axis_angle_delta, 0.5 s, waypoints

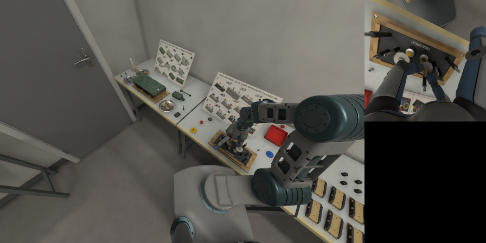R 330 -168 71, 0 0 -100, 93 38 0, 14, tips 0 -17 158, 122 0 140, 0 16 157, -123 0 140. Base. Camera 12 158 755, 58 -4 -82, -7 -100 0

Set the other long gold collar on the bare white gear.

position: 0.0 -0.4 3.4; gripper: 1.4; thumb: 0.0 0.0 0.0; index: 0.2 0.0 -0.1; middle: 0.0 0.0 0.0; ring: -0.1 0.0 -0.1
base: 0.0 0.0 0.0
